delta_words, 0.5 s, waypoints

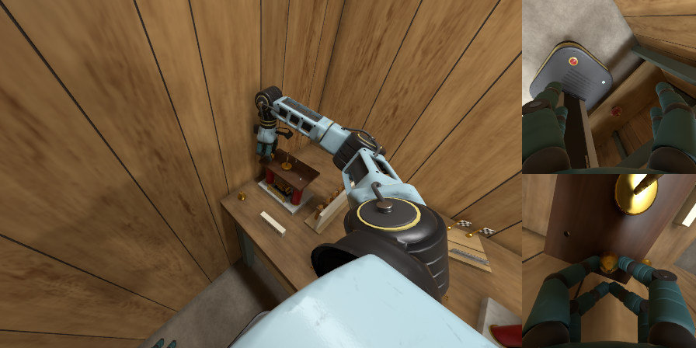R 24 441 548, 0 100 0, -38 0 -93, 17, tips 19 -16 131, 19 17 130, -19 6 127, -19 -6 127. L -253 664 -57, 21 92 33, 4 -34 94, 112, tips 19 66 131, 19 -66 131, -19 -66 131, -19 66 131. Base. Head -42 45. Camera 1373, 0 71 71, 100 0 0

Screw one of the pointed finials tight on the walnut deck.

R left 1 up 1 near 8 ccw 23 open 5t500496500i500503500m500503500r500497500 L right 0
